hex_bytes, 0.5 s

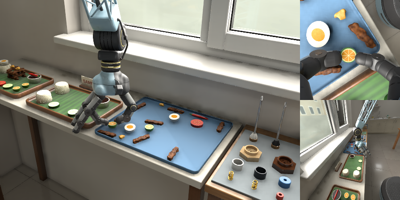R -117 514 839, -1 99 -17, -95 -6 -31, 21, tips 0 -26 157, 30 114 165, 0 18 160, -30 114 166. Camera 1336, 1 45 89, 100 -2 0

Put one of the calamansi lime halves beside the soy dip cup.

6458E86658057A78E1E388008008008008257EE8007EF80280085E7C4
